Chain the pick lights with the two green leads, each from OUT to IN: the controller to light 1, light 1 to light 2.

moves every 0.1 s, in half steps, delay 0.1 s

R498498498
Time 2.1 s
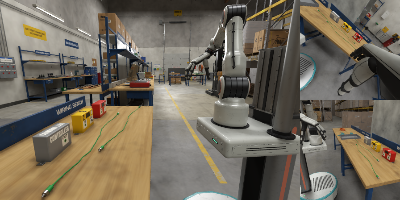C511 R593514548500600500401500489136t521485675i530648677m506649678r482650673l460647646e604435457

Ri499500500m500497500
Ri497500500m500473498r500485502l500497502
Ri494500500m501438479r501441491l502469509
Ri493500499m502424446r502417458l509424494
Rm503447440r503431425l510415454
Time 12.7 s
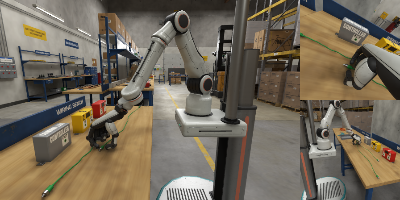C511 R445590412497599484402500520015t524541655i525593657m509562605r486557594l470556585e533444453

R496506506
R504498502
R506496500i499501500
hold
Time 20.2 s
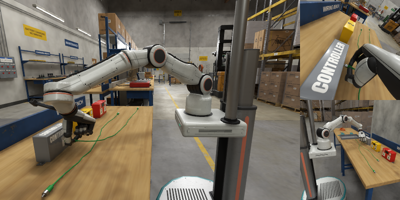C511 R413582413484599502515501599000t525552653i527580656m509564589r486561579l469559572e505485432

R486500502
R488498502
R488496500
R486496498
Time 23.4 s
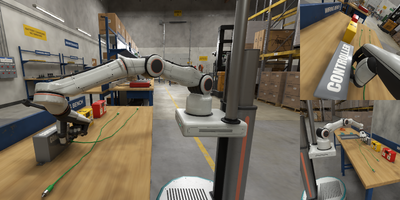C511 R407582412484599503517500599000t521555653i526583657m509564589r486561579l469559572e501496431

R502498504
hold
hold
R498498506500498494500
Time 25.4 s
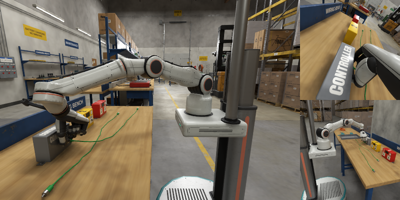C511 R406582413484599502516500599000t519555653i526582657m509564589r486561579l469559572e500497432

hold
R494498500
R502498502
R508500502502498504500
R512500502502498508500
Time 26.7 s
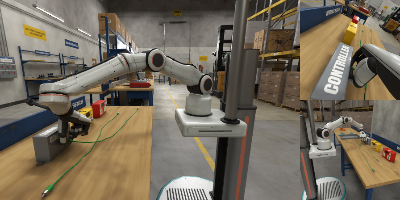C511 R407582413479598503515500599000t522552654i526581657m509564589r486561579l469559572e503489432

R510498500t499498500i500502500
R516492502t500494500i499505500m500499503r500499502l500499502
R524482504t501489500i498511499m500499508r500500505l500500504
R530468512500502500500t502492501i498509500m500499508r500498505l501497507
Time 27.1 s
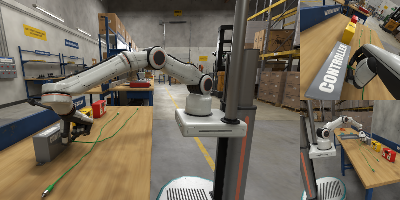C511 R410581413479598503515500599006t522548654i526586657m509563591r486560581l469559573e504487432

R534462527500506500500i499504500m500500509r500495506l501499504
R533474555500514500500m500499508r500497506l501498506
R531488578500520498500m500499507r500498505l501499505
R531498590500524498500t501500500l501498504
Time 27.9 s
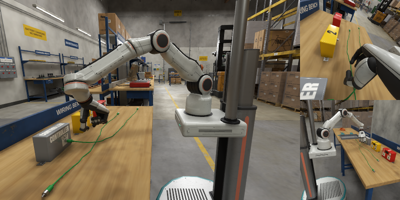C511 R423575441481598507538501592015t524541655i525593656m509562605r486556593l469556584e509467444

R534498601502526496500
R534498603500526498500r500500501
R534498603500526498500
R536498607502528498500
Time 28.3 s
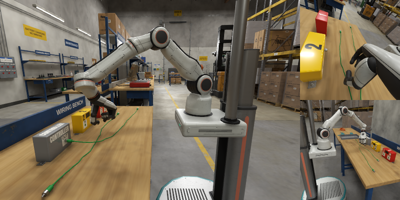C511 R430575463483598510555501583015t524541655i525593656m509562605r486557594l469556585e510461454

R534498605502528498500
R536498607500528498500
R536498607500526498500
R534498607500526498500
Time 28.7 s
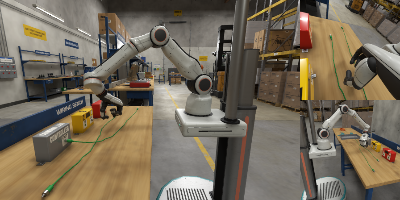C511 R438575486487598513571501570015t524541655i525593656m509562605r486557594l469556585e511457465

R534498605502526498500
R534498607502528498500
R536498605500528498500
R536498607500528500500
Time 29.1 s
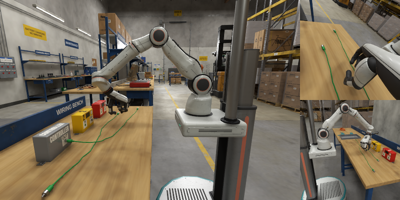C511 R445575509490598515584500555015t524541655i525593656m509562605r486557594l469556585e512456476

R536500607502526500500
R534500603502526498500
R534500605502526498500
R534500603500526500500
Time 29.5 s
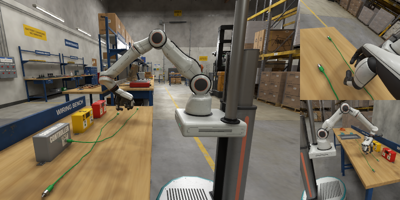C511 R452575532494599516593500537015t524541655i525593656m509562605r486557594l469556585e512456487

R534500605500526500500
R536502607500526500500
R536502605502526500500
R534500605502526500500
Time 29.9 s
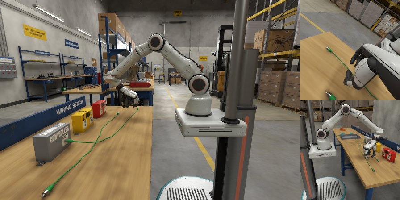C511 R460576555497599516598500517015t524541655i525593656m509562605r486557594l469556585e512459500

R534502603502526498500
R532508599500524498500
R529518588500520500500
R519524564502512502500
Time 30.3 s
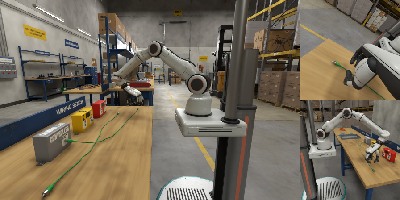C511 R467577577501599515600499499015t524541655i525593656m509562605r486557594l469556585e512467513

R509526536
R504516512502502500500
R502504502
hold
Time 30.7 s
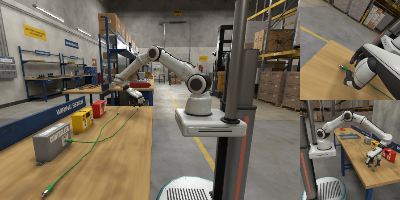C511 R469582584501599515600500494015t524541655i525593656m509562605r486557594l469556585e511473520

R500496498502498500500
hold
R502498498
hold
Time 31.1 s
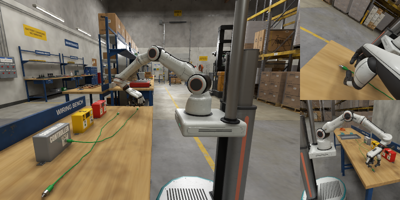C511 R469582584501599516600499495015t524541655i525593656m509562605r486557594l469556585e511473519

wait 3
R502498496
hold
R500498496
hold
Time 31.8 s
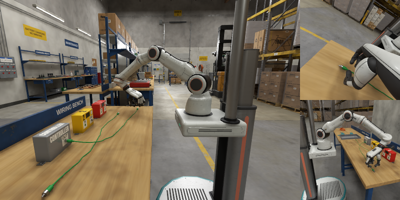C511 R469582584501599516600499495015t524541655i525593656m509562605r486557594l469556585e511473519

hold
hold
R504508506500506502500
R506518514500510502500
R506526516500508500500
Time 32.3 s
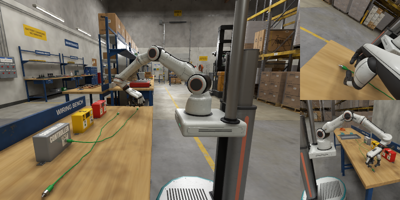C511 R469583584501599516600500493015t524541655i525593656m509562605r486557594l469556585e511473520

R504528510500504500500
R504524504
R502518502
R502508500
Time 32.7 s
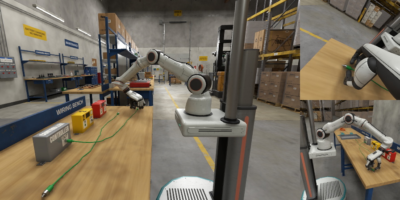C511 R469589587502599516599500489015t524541655i525593656m509562605r486557594l469556585e509479523

R502502498
hold
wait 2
Rt500504500i500495500
hold
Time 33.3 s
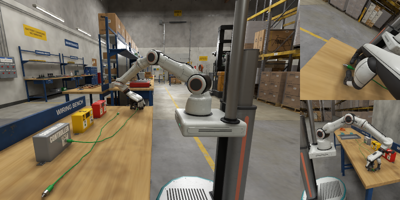C511 R469590587502599516599500489015t525541654i525593656m509562605r486557594l469556585e509479523

Rt500504500i500495500
Ri501495500
Rt500502500i501495500
Rt500502500i501495500
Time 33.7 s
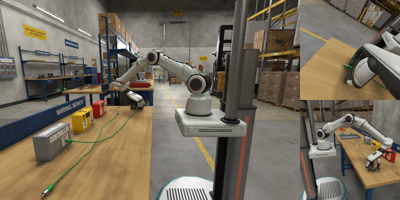C511 R469590587502599516599500489008t525545654i525587656m509562605r486557594l469556585e509479523

Rt500503500i500495500
Rt500503500i500495500
Rt500504500i500495500
Rt500503499i501496498r500500499l501500499
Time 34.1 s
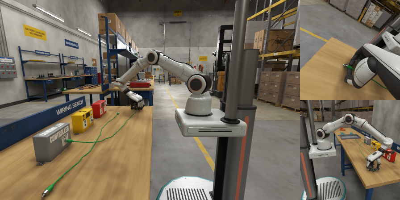C511 R469590587502599516599500489002t525548654i526581657m509562605r486557594l469556585e509479523

Rt501512494i502489493m500500496r500501496l501500496
Rt502520489i504481487r500500496
R500488498t503522488i504480487m500500495r500500496l501501496
R500468496500498502500t503522489i504479488m500500495r500500496l501501496
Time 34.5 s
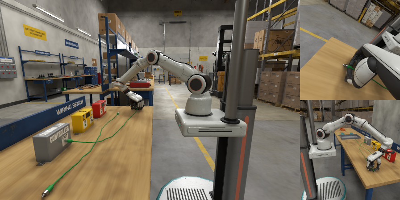C511 R469590587502599516599500489000t524550653i526579655m509562602r486557591l470556582e509479523

R494462486500490502500r500500496
R486472472502478500500m500500496r500501496l500501497
R481484462502470498500m500500496r499501496l500501497
R479486458500466500500
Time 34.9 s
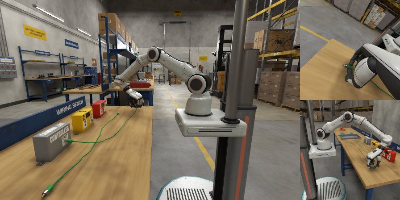C511 R467585584500599516600501497000t524551653i527579656m509562596r487557586l470557577e510474519

R477488456500462500500m500500496r499501496l500501497
R477488456500462500500
R477490456500464500500m500501497r500502497l500501497
R477492456500464500500
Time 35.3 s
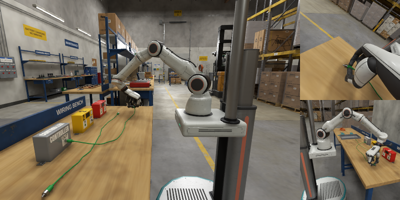C511 R462582575496599515597500525000t524551653i527579656m509562591r486558581l469559574e511466510

R475494456500462500500m500502498r500502499
R477494456500462500500
R477494458500462500500
R477496456500462500500
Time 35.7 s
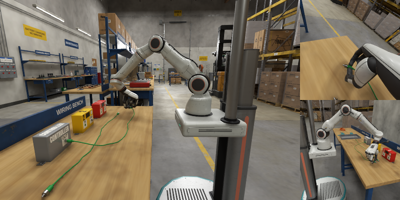C511 R456581565492599514586500551000t524551653i527579656m509564589r486560580l469559572e513460503

R477498456500464502500
R475498456500462502500
R475496458500462500500
R477498458500462500500
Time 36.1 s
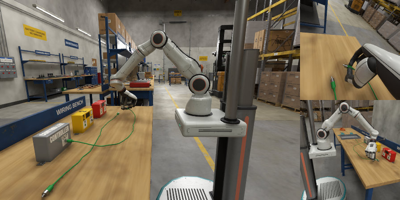C511 R450581556488599511568500573000t524551653i527579656m509564589r486560580l469559572e516455496

R477498458500462502500
R477498458500464502500
R475496458500462500500
R475498458498462500500
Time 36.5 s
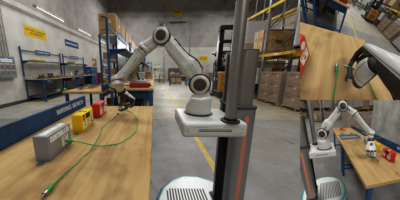C511 R444581547485599508544499590000t524551653i527579656m509564589r486560580l469559572e519451491

R475498458498464502500
R475498460500466502500
R473500468500472502500t505522489r499501499
R468504481500482500500
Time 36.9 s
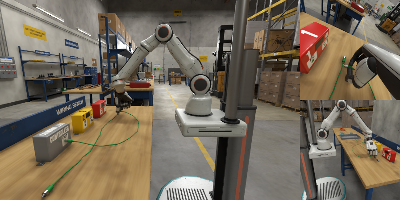C511 R438581537484599503518499598000t524551653i527579656m509564589r486560580l469559572e522448487

R474506492500490500500
R486502498
hold
hold
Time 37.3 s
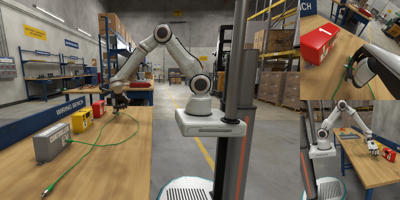C511 R433582534485599502509499600000t525551653i527579656m509564589r485561579l469559572e520450487

hold
hold
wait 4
R484498502
R464498503498500500500
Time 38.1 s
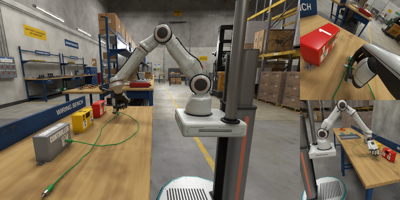C511 R433582534484599502509499600000t525551653i527579656m509564589r485561579l469559572e520450487

R448498505
R444496505
R448496503500502502500
R460498501
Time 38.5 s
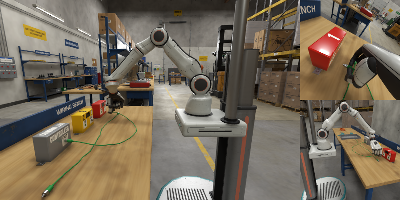C511 R423582535485599501509500600000t525551653i527579656m509564589r485561579l469559572e514455488

R476498500
R490498500
R498498500
hold
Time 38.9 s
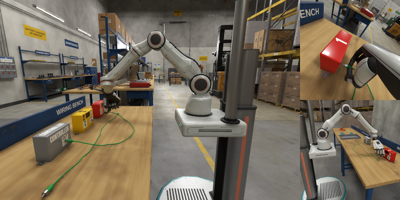C511 R416582535484599501510500600000t525551653i527579656m509564589r485561579l469559572e511458488

hold
hold
hold
R492496498
R482496498
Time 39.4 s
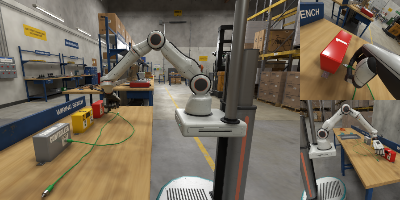C511 R416582535484599501510500600000t525551653i527579656m509564589r485561579l469559572e511458488

R478498498
R482500500
R486498500
R486494498500498500500i504477486
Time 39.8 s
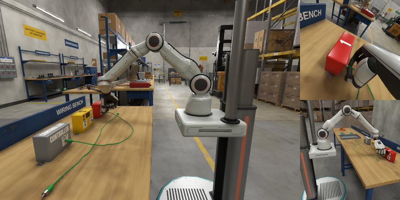C511 R412582535484599501510500599000t525551653i527579656m509564589r485561579l469559572e508461488

R484494496
R480494496
R478494496
R480496494
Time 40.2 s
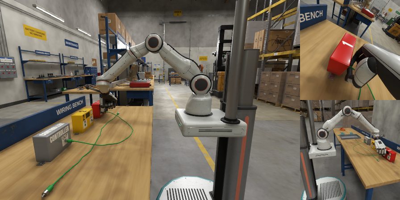C511 R410582535485599501510500599000t524552653i526579657m509564589r485561579l469559572e507462488

R478494496t504522489
R480494498502498502500
R494496500502498506500
R506498498502498510500
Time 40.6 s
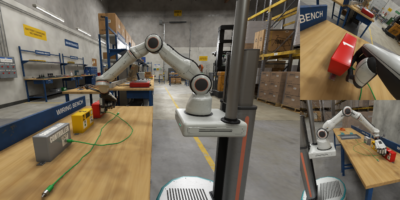C511 R409582535483599502510500599000t521552653i526579657m509564589r485561579l469559572e506463488

R506498498
R504498498500500502500
R502498498
hold
Rt503517492i503482490
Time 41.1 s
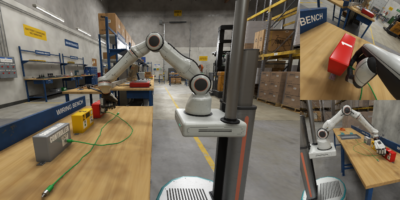C511 R410582535479598502510500600000t523552653i526579657m509564589r485561579l469559572e508460487

R502498498t501506498i501494497
R504498498t499499500i498500500
Rt499498500i496501500
R506498498t500498499i499501499
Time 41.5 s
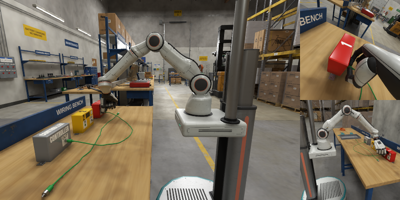C511 R410582535479598502510500600000t523551654i527581657m509564589r485561579l469559572e508460487

R508500498t500498499i500502499
R510498500t500495500i499506499m500499503r500499502l500499502
R516490500t500491501i498512499m500499508
R522480500t501493501m500499508r500497509l501497507
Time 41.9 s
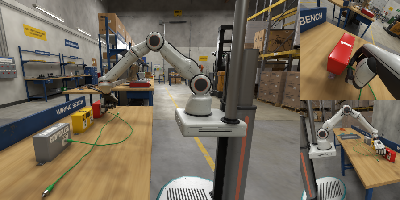C511 R411582535479598502510500600005t523548653i526584656m509564589r485560580l469559572e509460487

R528470500500504500500i499505500m500500509r500498506l501499504
R528464500500512500500i500500501m500499508l501498508
R524474502500522498500m500499507r500500503l501499506
R518492504500532498500i500499500l501499505
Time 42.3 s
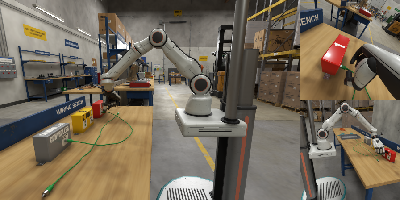C511 R416576535479598503514500599016t524540654i524593656m509562601r486558587l469557579e514455487

R514502504500538498500r500500503
R512500504500538498500r500500503l501500501
R514498506500538498500r500500503
R514500506498538498500r500500503
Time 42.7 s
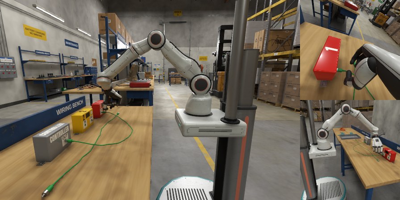C511 R419575536481598508539500592016t524540654i524593656m509562605r486558591l470555584e510458486

R514500506498538498500
R514500506500538498500
R514500506500538498500
R514500506498538498500
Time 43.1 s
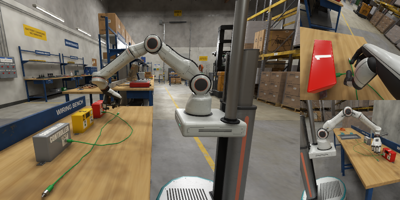C511 R422575538485598512563500577016t524540654i524593656m509562605r486558594l470555584e505464488

R514498506498538498500
R514500506498538498500
R512500506498536500500
R512502506498536500500
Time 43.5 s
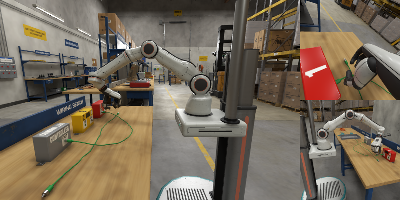C511 R425575539490598515583500556016t524540654i524593656m509562605r486558594l470555584e500471490

R514500508500538498500
R514502508500538498500
R514502506498538500500
R516504508498538500500
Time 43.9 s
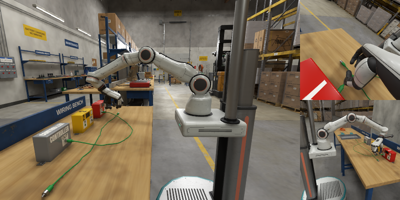C511 R428576540495598517595500530016t524540654i524593656m509562605r486558594l470555584e496479494

R514510512498536500500
R512516514498532500500
R510526518498522500500
R508528518500510500500
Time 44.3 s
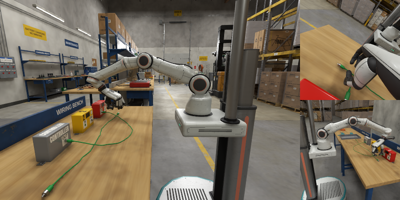C511 R431578543500599516600500504016t524540654i524593656m509562605r486558594l470555584e494487500

R504520512
hold
R502498498500500502500
R502496498
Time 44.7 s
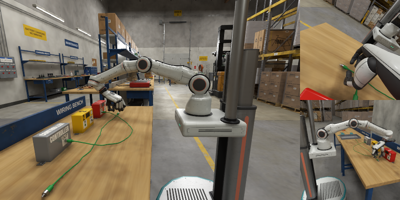C511 R431582545501599516600500499016t524540654i524593656m509562605r486558594l470555584e493491502

hold
hold
hold
R506506504500506500500
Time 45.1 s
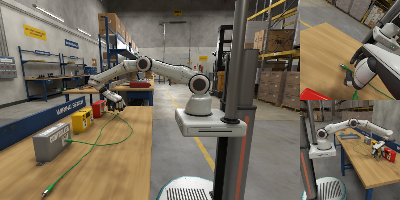C511 R431582545500599516600500499016t524540654i524593656m509562605r486558594l470555584e493491502

R510514510500512500500
R510522514500514500500
R508526512500512500500
R506528508
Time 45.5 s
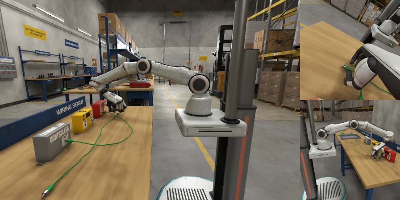C511 R433586547502599516600500490016t524540654i524593656m509562605r486558594l470555584e493494504

R504524504500502500500
R502512500
R502502500
hold
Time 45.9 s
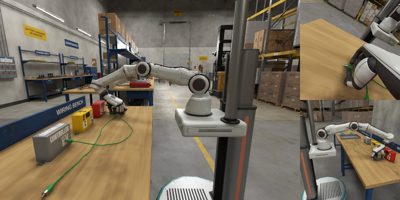C511 R433590548502599516599500488015t524541654i524593656m509562605r486558594l470555584e492498505

hold
Rt501500501
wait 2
Rt500504500i500495500
hold
Rt500504500i501495500
Ri501495500
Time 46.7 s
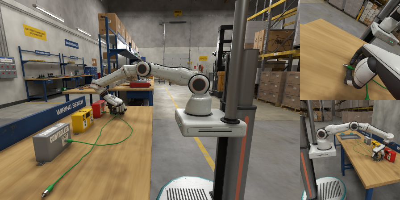C511 R433590548502599516599500488010t524544654i525589656m509562605r486558594l470555584e492498505

Rt500502500i501495500
Rt500502500i500495500
Rt500503500i500495500
Rt500503500i500495500
